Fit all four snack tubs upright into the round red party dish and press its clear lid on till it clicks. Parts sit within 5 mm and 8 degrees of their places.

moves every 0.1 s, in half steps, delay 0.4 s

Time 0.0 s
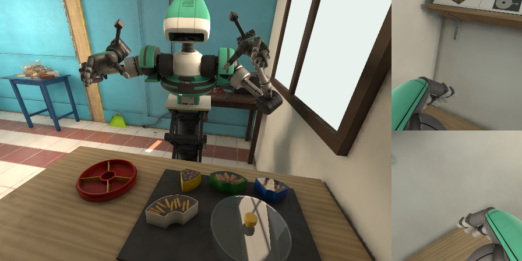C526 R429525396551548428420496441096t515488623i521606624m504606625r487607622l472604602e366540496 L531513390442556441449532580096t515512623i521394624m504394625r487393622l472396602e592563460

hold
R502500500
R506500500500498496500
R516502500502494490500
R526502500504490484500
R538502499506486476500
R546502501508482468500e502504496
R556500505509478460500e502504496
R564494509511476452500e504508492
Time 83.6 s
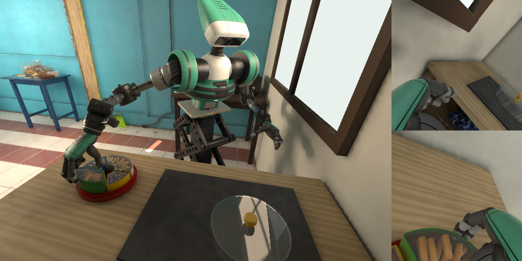C526 R411599367509599492437500422054t515511625i524580625m506580625r490543556l478542551e413562474 L584601435432526432429500571096t515512623i521394624m504394625r487393622l472396602e598588569

R500522502
R500514502
Rt501528495m500488498
hold
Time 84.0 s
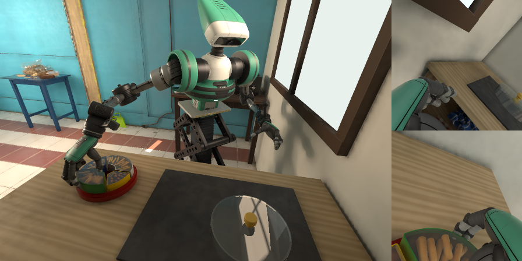C526 R411602367509599492437500422054t515511625i524580625m506580625r490543556l478542551e413562474 L584601435432526432429500571096t515512623i521394624m504394625r487393622l472396602e598588569

hold
Rt501521497i499489499m500490498
R500500498t501507500i499496500m500497500
Rt501499500i500501500m500501500
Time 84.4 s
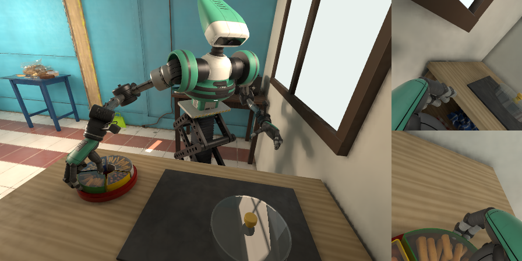C526 R411604367509599492437499422054t515511624i524580625m507580625r490543556l478542551e413562475 L584601435432526432429500571096t515512623i521394624m504394625r487393622l472396602e598588569

Rt501499500
R500500500t500499500i500502500m500502500
Rt500499500i500503500m500503500
Rt500496500i500506500m500507500r500499501l500499501
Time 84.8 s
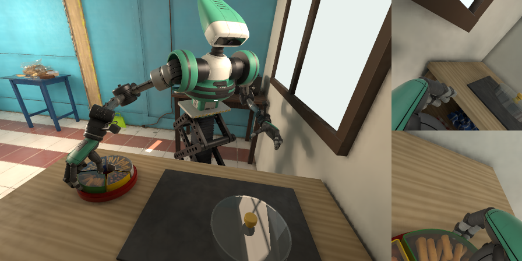C526 R411604367509599492437499423055t514510625i524580626m507580625r490543556l478542551e413562475 L584601435432526432429500571096t515512623i521394624m504394625r487393622l472396602e598588569

Rt500495500i500507500m500510500r500499502
Rt500496500m500507500r500498506l501498505
Rt500499500m499503500r500499504l501499504
R500498500r500497504l501498504e508516500
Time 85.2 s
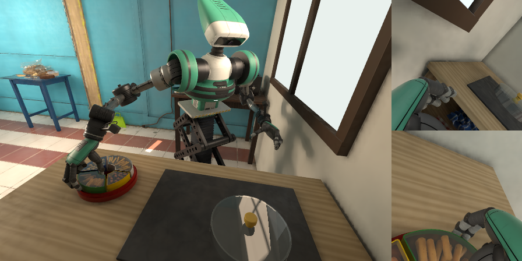C526 R411604367509599492437499422060t515507625i524583626m507582625r490543556l478542551e413562474 L584601435432526432429500571096t515512623i521394624m504394625r487393622l472396602e598588569

R500496500m500499500r500499505l501498503e520540498
Rm500499500e528552496
R500500500l500500502e532554494
R500498498r500500502e534552492
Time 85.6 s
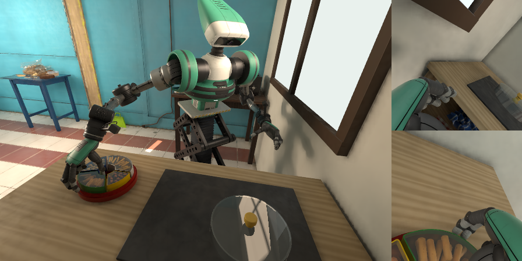C526 R411604367509599492437500422071t515504625i524589626m506590625r490541561l479540555e413562474 L584601435432526432429500571096t515512623i521394624m504394625r487393622l472396602e598588569

Rr500500501e532546490
Rl500501501
hold
hold
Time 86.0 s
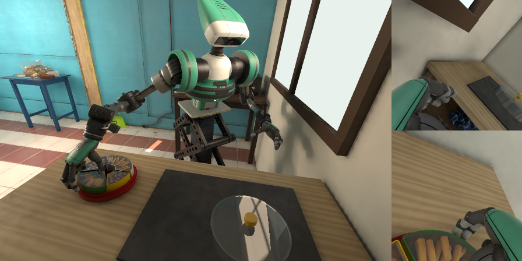C526 R411604367509599492437500422070t515504625i524589626m506589625r490540565l479538558e418572474 L584601435432526432429500571096t515512623i521394624m504394625r487393622l472396602e598588569

R500496500
R502478500
R506458498498498500500t500502500i500498500m500497500
R522436492t500504500i500495500m500495500
R542426485500496498500t500504500m500495500
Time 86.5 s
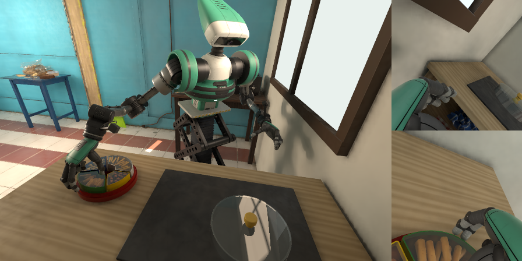C526 R411604367509599492437500423070t515504625i524589626m506589625r490540566l479539559e422577472 L584601435432526432429500571096t515512623i521394624m504394625r487393622l472396602e598588569

R568432475498490496500t500504500i500495500m500495500
R586452469496484494500t500504500m500497500
R596470465494478492500e495486462
R600484465494474488500t501511499i499494499m500494499r500501498l500500499
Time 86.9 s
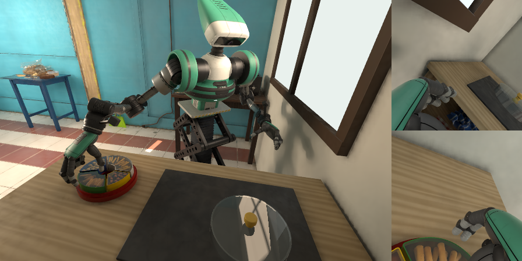C526 R413597366510599491437499422067t515505625i524587626m506587625r490540566l479539559e421576470 L584601435432526432429500571096t515512623i521394624m504394625r487393622l472396602e598588569

R602492465494472486500t500501500i500499500m500499500r500501500l500500501
R601496463494472486500i500501500m500501500r500500501l500500501
R601500461494472486500
R601500461496472486500
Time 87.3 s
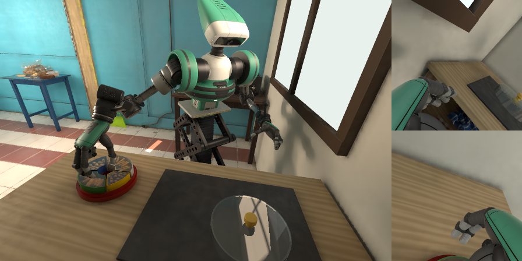C526 R430586359514598490446499416057t515510625i524582626m506582625r490540566l479539559e420573461 L584601435432526432429500571096t515512623i521394624m504394625r487393622l472396602e598588569

R599500461496474486500
R599500461496474484500e505474452
R599502461496472484500
R601500461498472484500
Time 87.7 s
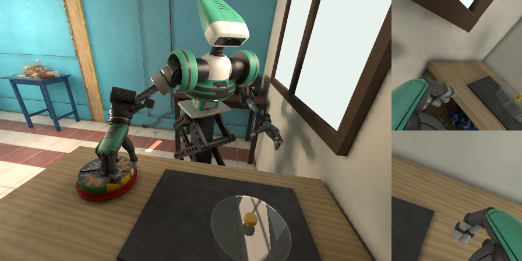C526 R452585351525596490464500407055t515512625i524582625m506582625r490540566l478539560e421571453 L584601435432526432429500571096t515512623i521394624m504394625r487393622l472396602e598589569

R601500461498474484500
R599500459498474484500
R597500457498474484500
R597500457500474484500
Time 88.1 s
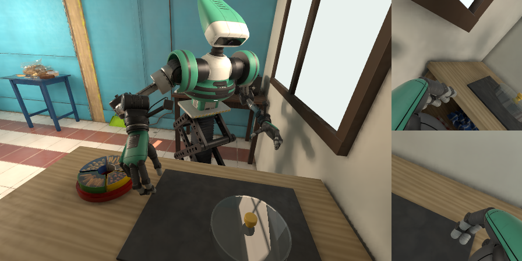C526 R474585343536593494483500401056t515511625i524582625m506582625r490540566l478539560e422565442 L584601435432526432429500571096t515512623i521394624m504394625r487393622l472396602e598588569

R601502457500476486500
R603502457500478486500
R601504461498484490500
R592508465498490494500
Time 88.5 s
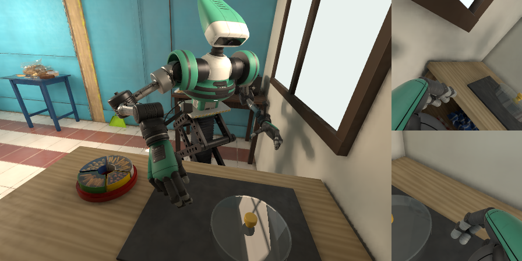C526 R495584334546589502503501400056t515511625i524582625m506582625r490540566l478539560e428560428 L584601435432526432429500571096t515512623i521394624m504394625r487393622l472396602e598589569

R568514475498494496500
R544516483
R520512492
hold
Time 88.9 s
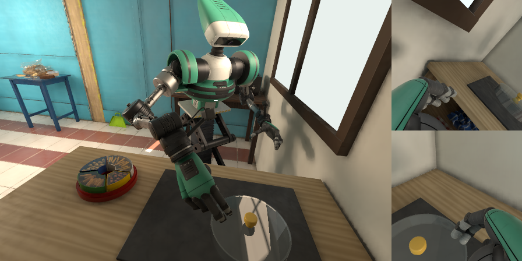C526 R517585326553584511519501402056t515511625i524582625m506582625r490540566l478539560e446566417 L584601435432526432429500571096t515512623i521394624m504394625r487393622l472396602e598589569

hold
hold
R512514504
R522530508t500503500i500497500m500497500
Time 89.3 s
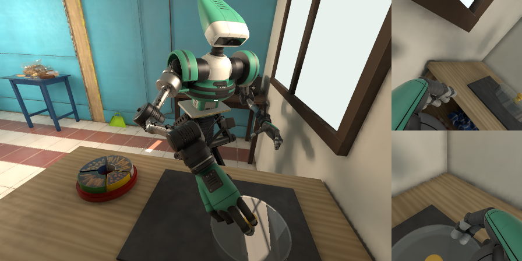C526 R527588322554584512522500402056t515511625i524582625m506582625r490540566l478539560e456567413 L584601435432526432429500571096t515512623i521394624m504394625r487393622l472396602e598588569

R528540510t500505500i500495500m500495500
R528538508i500495500
R524534508t500504500i500495500m500495500
R518526506t500504500i500495500m500495500
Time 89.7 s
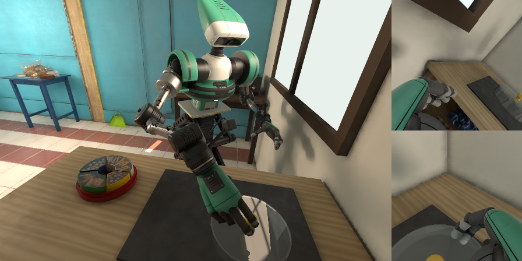C526 R528590323554584512522500402056t515511625i524582625m506582625r490540566l478539560e456568413 L584601435432526432429500571096t515512623i521394624m504394625r487393622l472396602e598588569

R508514502t500504500i500495500
Rt500504500i500495500m500495500
Rt500504500i500495500m500495500
Rt500504500i500495500
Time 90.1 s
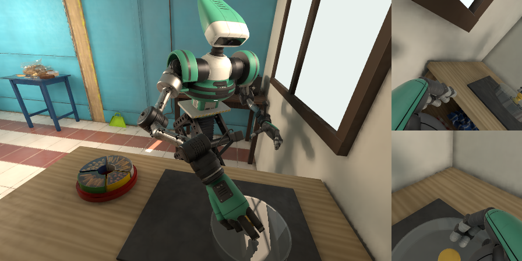C526 R534598324554583512522500402045t515516625i524576625m506576625r490540566l478539560e459571414 L584601435432526432429500571096t515512623i521394624m504394625r487393622l472396602e598588569

Rt500505500i500495500m500495500
Rt500500499i500495500m500496500
Rt500499500i500495500m500495500
Ri500495500m500495500
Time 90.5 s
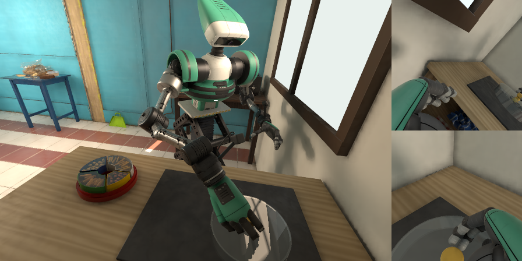C526 R534599324554584512522500402034t515521625i524570625m506570625r490540566l478539560e459572414 L584601435432526432429500571096t515512623i521394624m504394625r487393622l472396602e598588569

Ri500494500m500501500
Rt500505499i500498499m500499499r500500499l501500499
Rt501513497i499497498m500497498r500500497l501500497
Rt501518496i499495498m500493498
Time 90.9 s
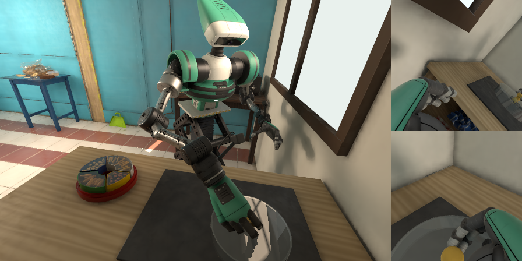C526 R534599324554584512522500402028t515521624i524564626m506565625r490540566l478539560e459572414 L584601435432526432429500571096t515512623i521394624m504394625r487393622l472396602e598588569

R500496500t501515497i499493498r500500497
R500490500t501511498i499493498m500495498r500500497l501500497
R500482500m500494498r500500497
R500474502r500500497
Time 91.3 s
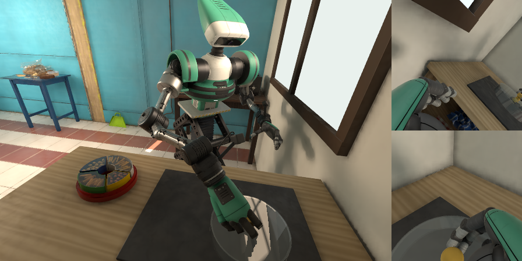C526 R534599324554584512522500402026t515522624i524563625m506565625r490540565l479539559e459572414 L584601435432526432429500571096t515512623i521394624m504394625r487393622l472396602e598588569

R500470502r500500497l500500498
R498468500t501513497l500500498
R498478500t502514497m499494498r500501497l500500498
Rt502516496i498492497m499493497l500501498
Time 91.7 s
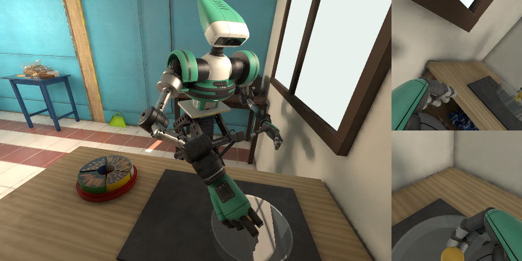C526 R534597324554584512522500402025t515523624i524562625m506564625r490540561l480539555e459572414 L584601435432526432429500571096t515512623i521394624m504394625r487393622l472396602e598588569

Rt502517496m500492497
Rr499501499
Ri499492498l500501499
hold
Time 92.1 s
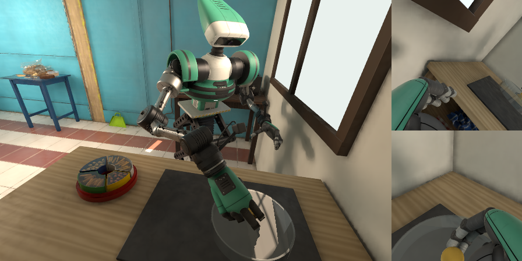C526 R534592324554584512522500402025t515523624i524562625m506564625r491540558l479539553e459570413 L584601435432526432429500571096t515512623i521394624m504394625r487393622l472396602e598588569

R502498500r500501499l500501499
hold
hold
hold
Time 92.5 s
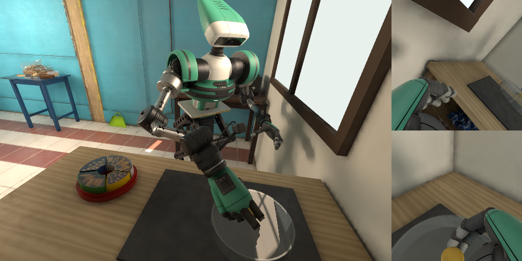C526 R534592324554584512522500402025t515524624i523562625m507564625r490541557l479541552e459570413 L584601435432526432429500571096t515512623i521394624m504394625r487393622l472396602e598588569

R494480502
R484462504
R456450509
R430454515
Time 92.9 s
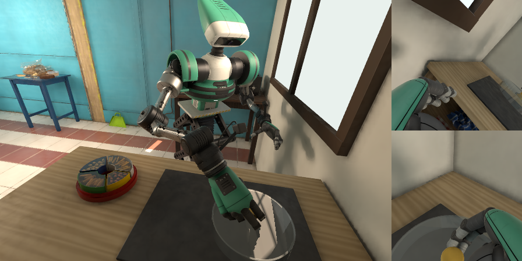C526 R535592324554584512522500402025t515524624i524562625m507564625r490542556l478542551e459570413 L584601435432526432429500571096t515512623i521394624m504394625r487393622l472396602e598588569

R408464519502500500500
R398478521
R392490524
R392496526502498502500
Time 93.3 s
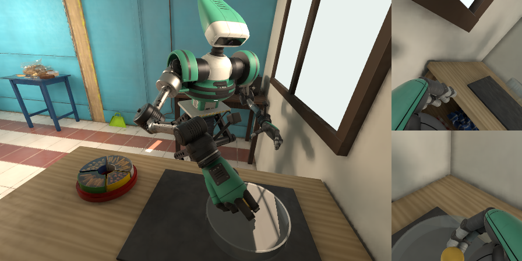C526 R529584325554584511521499402025t515524624i524562625m507564625r490542556l478542551e456568413 L584601435432526432429500571096t515512623i521394624m504394625r487393622l472396602e598588569

R394500530
R396500533
R396500535
R399498537
